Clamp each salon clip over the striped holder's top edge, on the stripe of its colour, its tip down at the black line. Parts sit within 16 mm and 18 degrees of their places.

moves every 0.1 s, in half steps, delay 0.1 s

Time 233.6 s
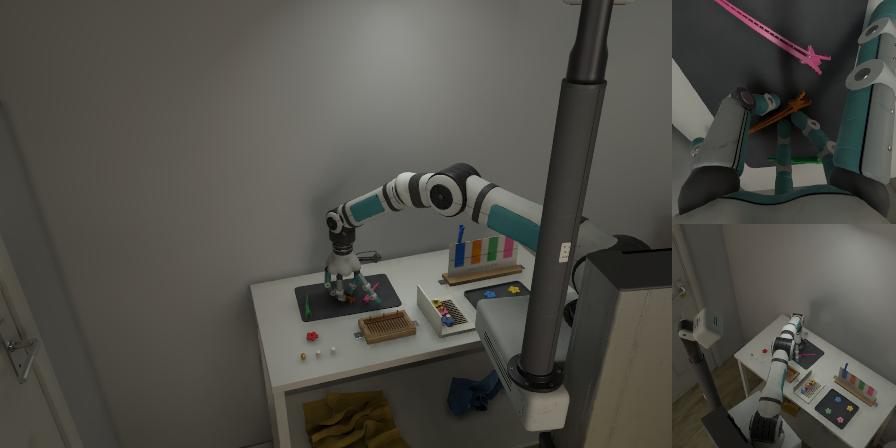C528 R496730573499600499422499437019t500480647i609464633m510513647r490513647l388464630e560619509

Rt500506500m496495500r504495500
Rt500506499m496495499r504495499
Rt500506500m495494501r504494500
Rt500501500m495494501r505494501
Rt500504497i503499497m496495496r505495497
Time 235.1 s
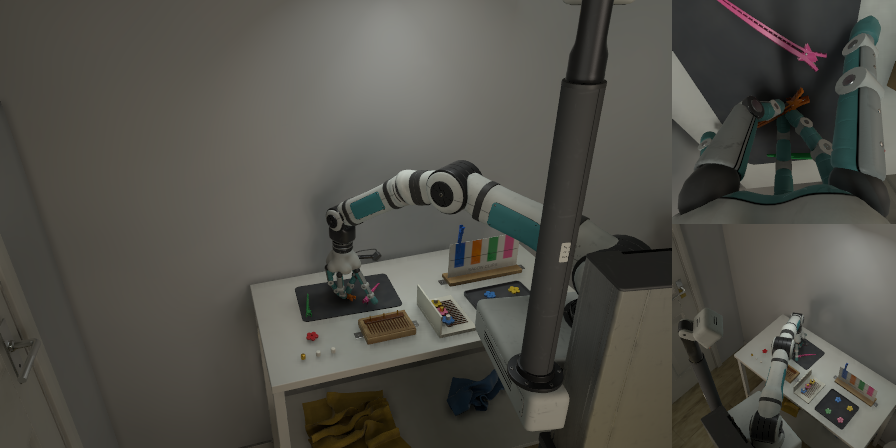C528 R496724572499600499422499438005t500487647i598468641m506507648r494507648l399468639e561612507

R456442403500516497500l505501503
R453448395500516497500
R452456392500516500500l501500500
R452464389499518502500l501501501
R452474386500518500500l502501501
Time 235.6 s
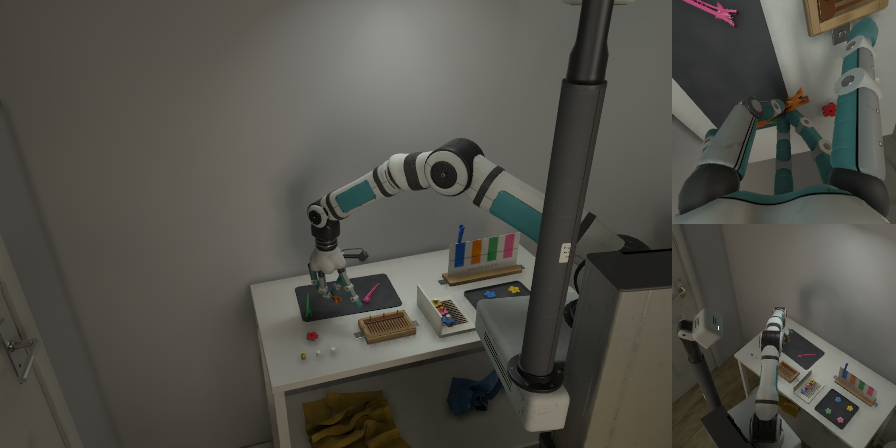C528 R484711545500600499413500450005t500487647i597468642m506507648r494507648l404468642e556597492

R450490385500516500500
R450508385500516500500
R450522388499516502500
R451532391497516500500
R452538392498516499500
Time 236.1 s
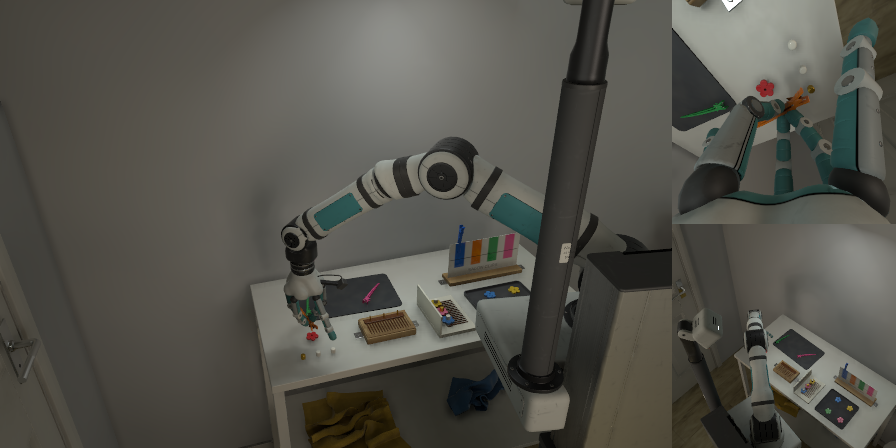C528 R469712514500600499406500465005t500487647i597468642m506507648r494507648l406470643e548597478

R456546397500514500500m495495497l501500500
R459554408500512503500
R473554436500510503500
R490548471
R500534494
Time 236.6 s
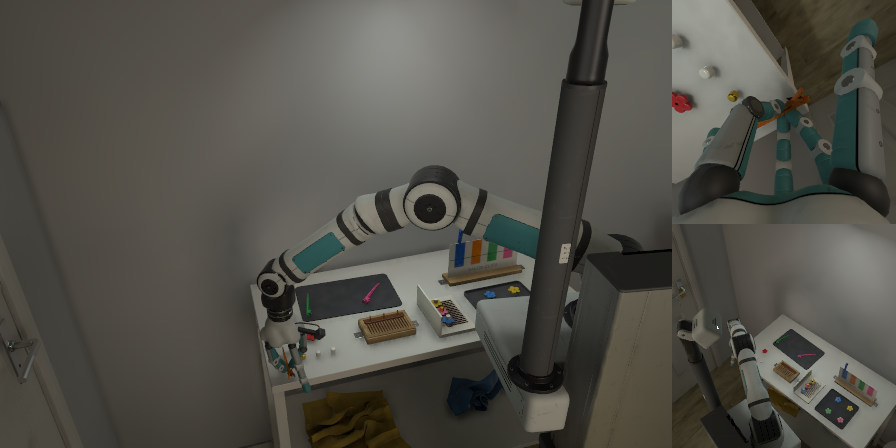C528 R459727491500600500403500476005t500488647i597468642m506507649r494507648l407470643e541607469

hold
hold
R503498500
hold
hold
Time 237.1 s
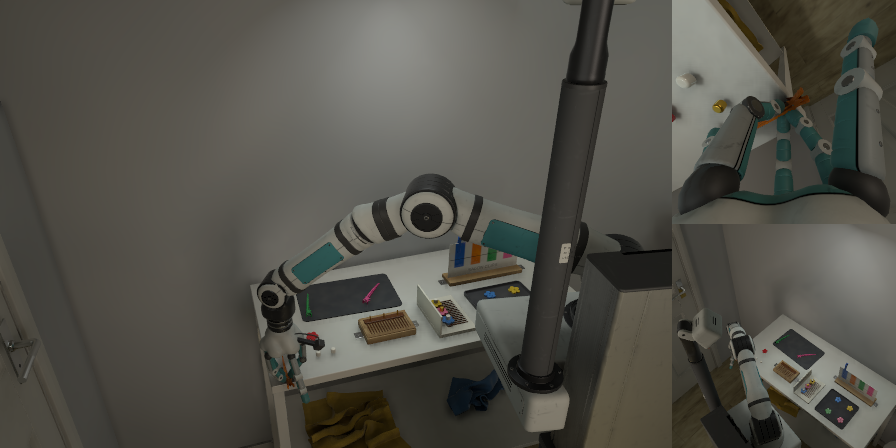C528 R459730491500600499403500476005t500488647i597468642m506507649r494507648l407470643e540608469

Rt500506497i504499497m496496497r504495497
Rt500502499i501500499m499499499r501498499
Rt500499500i501500500m500501500r500501500
Rm500501500
Rt500499500m501501500r500501500
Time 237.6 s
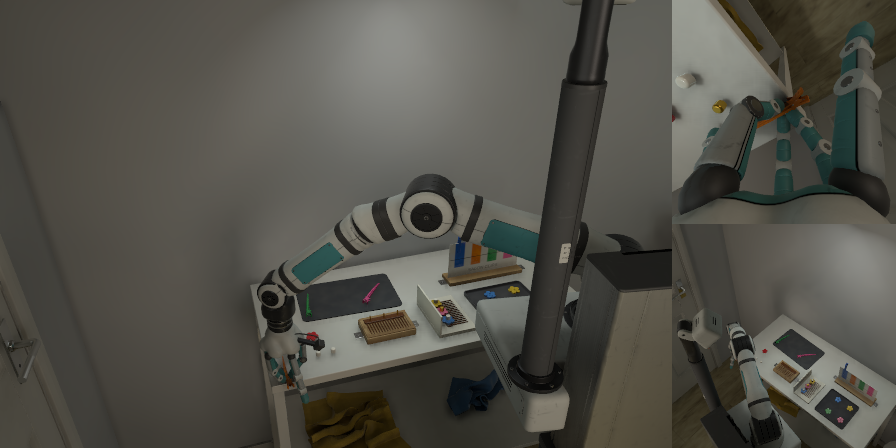C528 R459730491500600499403499476008t500486647i597469642m507509649r493509649l407470643e540608470

Rr499501499
Rt500497499m502502499r498502499l499500499
Rt500494500i506498496m504506499r496506499l493498496
Rt500495499i510497493m503506498r497505499l487496492
Rt500498500i511496491m502504499l486495491
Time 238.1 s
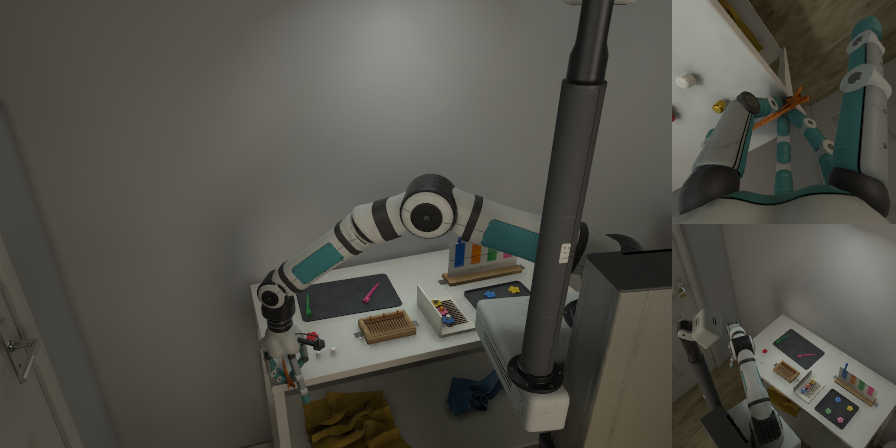C528 R459730491500600499403499476018t500481647i603467638m510513647r490513647l401468639e540608470

R501494498t500501500i508497493l488496491
R501482498t500502500i507497494l492497494
R503468497i507498494m499500500r501500500
R505464491i504499496l497499498
R506466487i502499498
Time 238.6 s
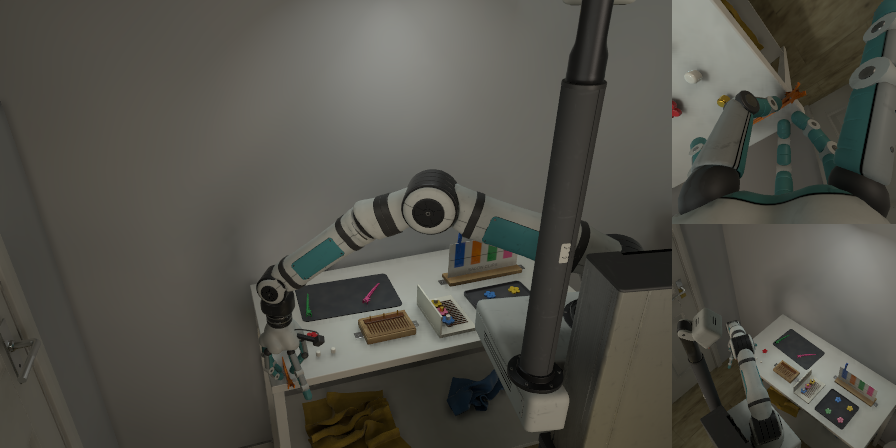C528 R459725490499600499403499476019t500482647i612464630m510514647r490514647l388463630e541605469

R505480491i502499498
R503492497l499500499
Ri502500498
hold
Rr499500500
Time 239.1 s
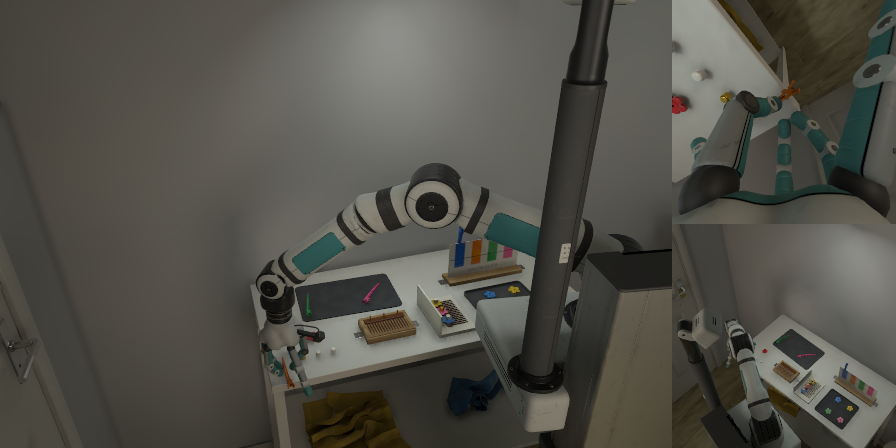C528 R459722489500600499403500476019t500483647i613464629m510514647r490514647l389464631e542603468

Rt500490503i496501503m506508503r494508503l502501501
Rt500466508i488504510m520527507r480527507l510503508
Rt500450506i479506515m534546504r466546504l519506513
Rt500444498i477507514m536549497r464549497l519506511
Rt500458492m526535493r474535493l513504506
Rt500475492l506502501
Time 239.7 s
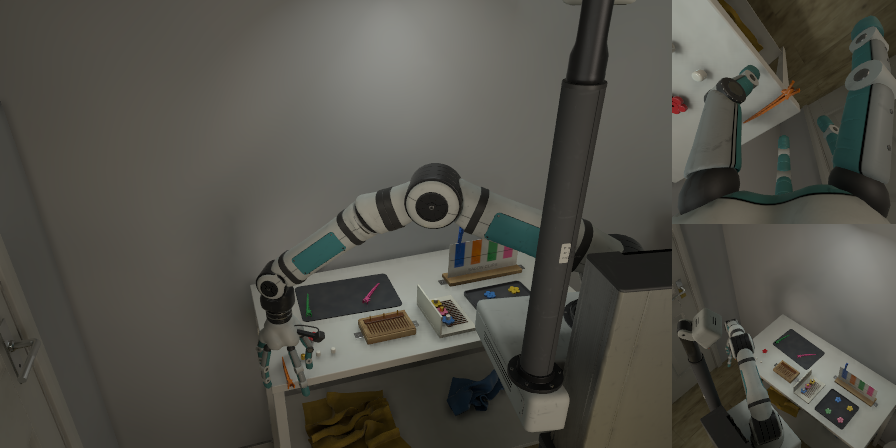C528 R459722489500600499403499476135t500425652i591470644m544561652r455561652l412471647e542603468

Rt500490496
hold
hold
R504492493514504493500t500506500i498501500m499499499r501499499l500500499
R506488484532506487500t500510501i494502501m497496500r503496500l504501500
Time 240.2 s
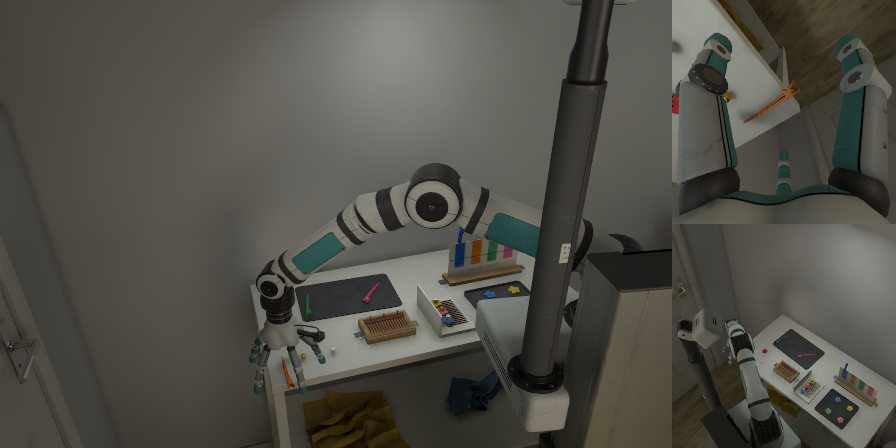C528 R460722490500600501403501476158t500409646i586472646m553572647r447572647l415472647e542603467

R508484475548510486500t500512500i492503500m495494500r505494500l507502500
R510480472563512487500t500510500i490503500m494493500r506493500l509503500
R510478472572510495500t500507500i490503500m494492500r506492500l510503500
R509480474574508505500t500505500i490503500m494492500r506492500l510503500
R511482475574502515500t500504500i490503500m494491500r506492500l510503500
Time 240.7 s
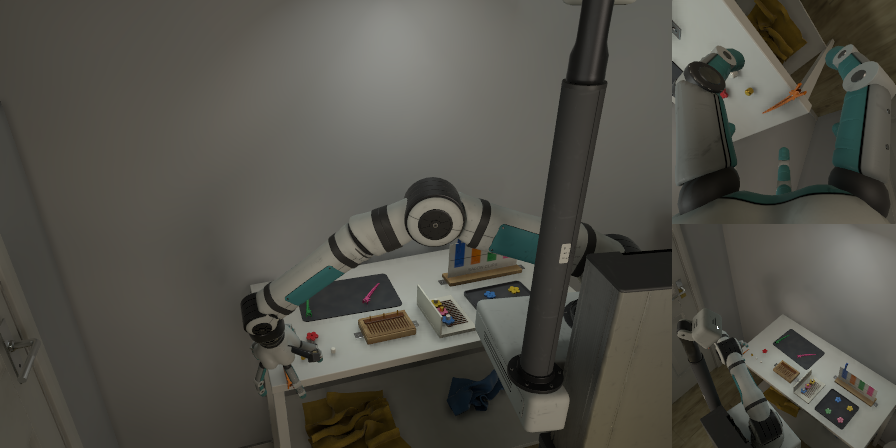C528 R462718484511586551402518491136t500425647i573476647m545562647r455562647l427476647e538605448

R511482478571496521500t500504500i490503500m494491500r506492500l511504500
R514484478568490528500t500506500i490503500m494491500r506492500l511504500
R512484479563484534500t500507500i490504500m494491500r506492500l511504500
R514484480556476539500t500508500i490504500m494491500r506491500l510503500
R514486483549468541500t500508500i489504500m493491500r506491500l511503500
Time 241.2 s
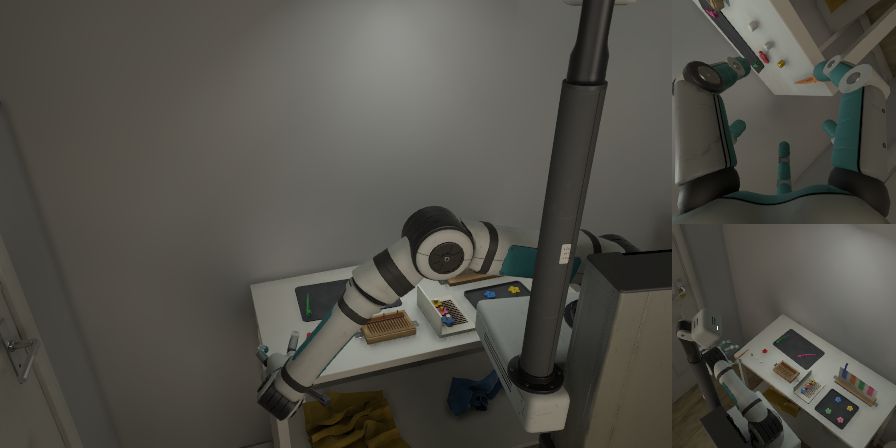C528 R463712480488539591401496489109t500434647i558481647m536549647r464550647l443482647e538610432

R512488486534468537500t500508500i489503500m493491500r506491500l511504500
R509492489519476527500t500508500i489503500m493491500r507491500l511504500
R507494495510486513500t500508500i489503500m493490500r507491500l511504500
Rt500509500i489504500m493490500r507490500l511504500
R500498503502500501500t500510500i488504500m493490500r507490500l512504500
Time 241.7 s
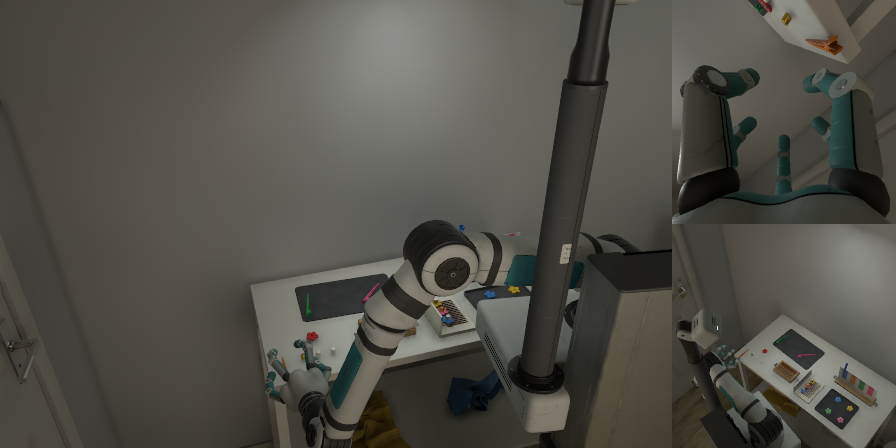C528 R465709476462512592409478465079t500446647i542486647m526535647r473537647l459487647e538612429

Rt500511500i488504500m493490500r507490500l512504500
Rt500511499i492502499m496495499r507490499l506502499
Rt500511499i494502499m496495499r504495499l506502499
Rt500511500i496501500r503496500
R503498503t500511500i497501500m498497500r502498500
